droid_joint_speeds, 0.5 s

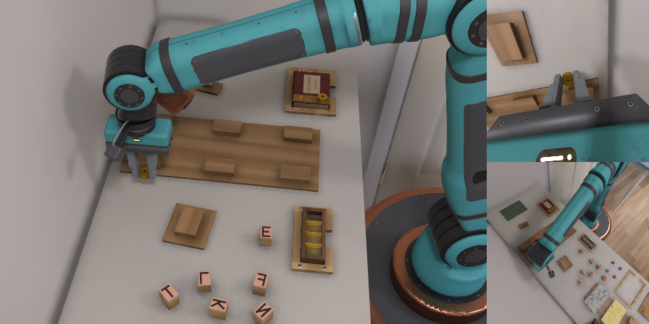R joints 14 10 98 0 72 99, 730 -165 64, 0 0 -100, 92 -39 0, 21. Camera 795 606 906, -22 -64 -73, -95 30 2

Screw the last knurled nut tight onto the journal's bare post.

[0.19, -0.21, 0.24, 0.01, -0.03, -2.05, 1.00]
